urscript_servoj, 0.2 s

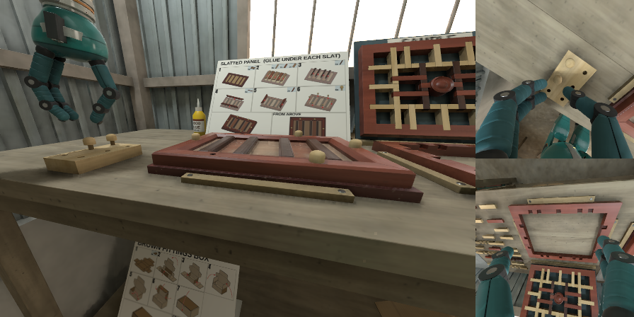R joints 126 117 -60 134 107 -102 -42, 370 -371 203, 29 -17 -94, 2 98 -17, 126, tips 0 -75 146, 12 74 147, -12 74 147. L joints 113 104 -72 123 -75 97 -15, 399 367 89, -7 12 -99, 49 -86 -14, 24, tips 0 21 146, 12 -20 147, -12 -20 146. Torso joints 350. Base. Head 14 17. Camera 181 23 96, 93 23 -30, 25 -97 0
servoj([2.2035, 2.0340, -1.0502, 2.3386, 1.8720, -1.7807, -0.7364]) # right
rq_move(0) # right
set_thumb([0.000, -0.075, 0.146]) # right
set_index([0.012, 0.074, 0.147]) # right
set_middle([-0.012, 0.074, 0.147]) # right
servoj([1.9755, 1.8171, -1.2642, 2.1439, -1.3074, 1.6997, -0.2621]) # left
rq_move(206) # left
set_thumb([0.000, 0.021, 0.146]) # left
set_index([0.012, -0.020, 0.147]) # left
set_middle([-0.012, -0.020, 0.146]) # left
set_torso([0.350])
set_base([0.000, 0.000, 0.0000])
set_head([0.2482, 0.3002])

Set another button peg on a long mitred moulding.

servoj([1.9662, 1.8151, -1.2687, 2.1448, -1.3161, 1.6883, -0.2618]) # left
set_thumb([0.000, 0.022, 0.146]) # left
